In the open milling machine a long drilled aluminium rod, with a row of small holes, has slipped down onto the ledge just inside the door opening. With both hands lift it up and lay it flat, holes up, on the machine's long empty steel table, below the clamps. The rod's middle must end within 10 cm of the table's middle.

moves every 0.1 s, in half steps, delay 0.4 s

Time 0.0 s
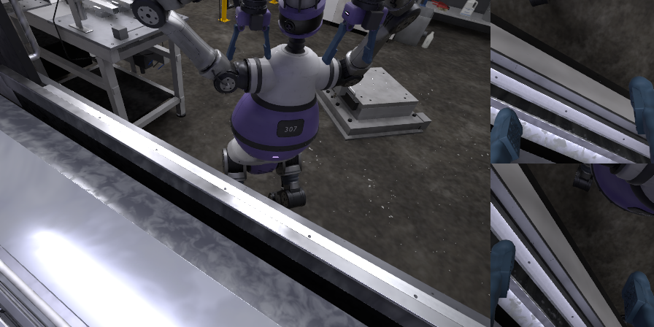C547 R510595443500600500597500523100e439571463 L571579415500600500597500523100e618561468

hold
R494504496500504500500 L500506494500498500500
R485510493500510500500 L501516484
R467524484500522500500 L501534462498494502500
R448538475500536500495 L502552440496488502495
R432552466498548498500 L501570424496482502500
R419560461498558498494 L500584412494480504494
R415566460498566500500 L502590406492478505500e497534456
R419568461498568500492e448582507 L504592406492478505492e491538456
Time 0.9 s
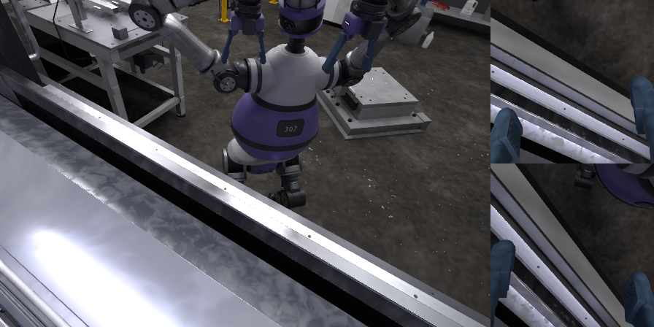C547 R505599440500600500599500510096e436574463 L571584409499600499596501527096e618563466

R421570463498570500500e455576521 L502592408492476507500e489544455
R421574463498574500493e462568533 L500594410492474507493e489550453
R430570467498574502500e470560534 L501590418492476505500e487548457
R440564472498568500500e475566518 L501582428492478505500
R448558475498562500494e478572505 L500574436492478505494
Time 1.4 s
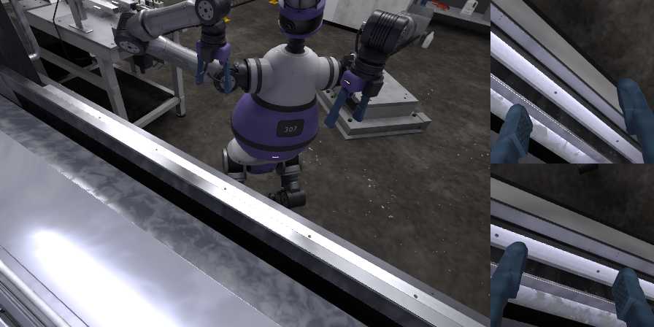C547 R481618429502600498585498448081e418599466 L572610382496600493588507547081e617575451

R456554477498558502500e490528531 L498566444492480505500e496548468
R461552481498556502500e503468572 L499562452494482502500e502550470
R463552486498558502500e514442583 L503560456494480504500e496546472
R463558484498568500500e516450565 L499568452492478505500e492548476
R463568480498574498500 L497578450492476505500e492554474
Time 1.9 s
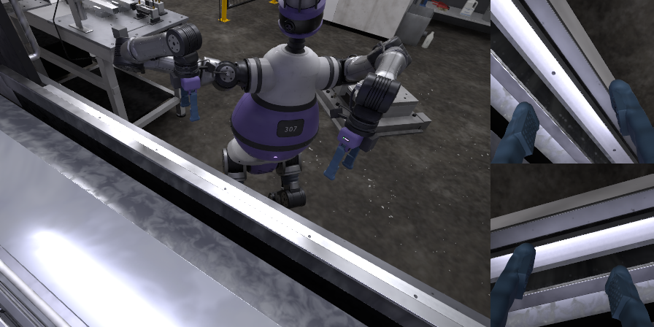C547 R465636421501600497538497408068e412615472 L571632363493599487576514564068e613589440

R469568482496576500497 L497578454492474505497e493550478
R477562489496570500497 L497570462492476505497
R484556493498554500500 L498558472494482504497
R490548495498536500500 L497548480496488502500
R494536496498518500500 L497538486
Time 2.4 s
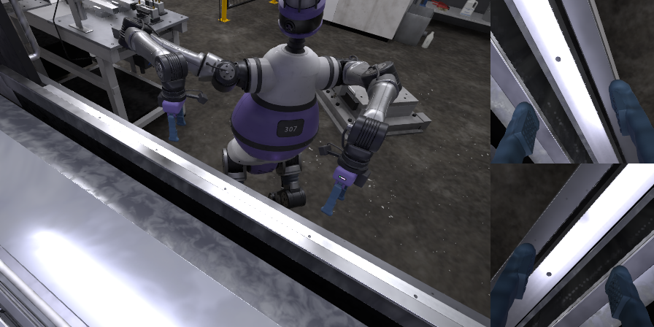C547 R457652417499600496482496402068e415605486 L571650351493598481562520576068e612600434

R498522498 L497526492e502524496
R500510500 L500510496498500500500e506512496
hold
R500500500500500500500
hold
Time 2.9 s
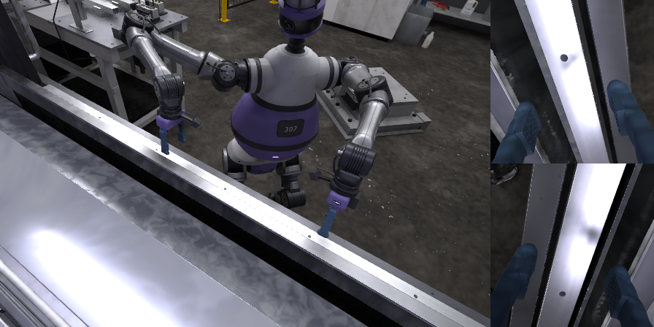C547 R453665415497600496447495415065e416602487 L570664345493597476551524582065e609612430

R500504500 L500504500
R500514498 L500516496
R500528498 L497530492
R500544496 L495548488
R500554494 L497556486
